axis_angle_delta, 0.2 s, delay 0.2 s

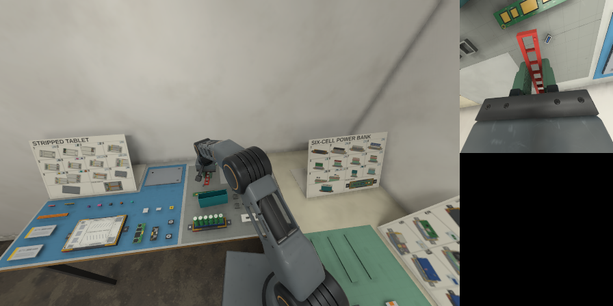R 519 326 894, 1 0 -100, -4 100 0, 22. Base. Camera 22 173 1530, 72 6 -69, 8 -100 0

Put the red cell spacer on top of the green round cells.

position: -8.3 -1.4 4.0; rotation: 0.00 0.01 -1.00 29.3; gripper: 0.0
base: 0.0 0.0 0.0
